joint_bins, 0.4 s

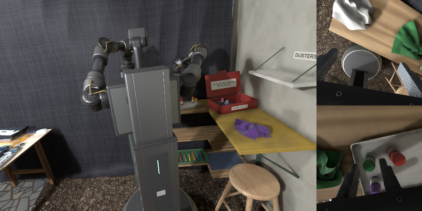R joints -51 140 38 113 -54 11 157, 515 -350 82, 13 -1 -99, -3 -100 0, 36. L joints 135 -8 -123 64 -77 56 156, 554 25 295, 0 0 -100, 0 -100 0, 110. Torso joints 595. Base. Camera -802 112 548, 91 -20 -36, -25 -97 -8

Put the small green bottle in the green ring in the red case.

123 128 127 128 131 123 128 84 128 128 128 128 128 128 128 255 128 128 128 128
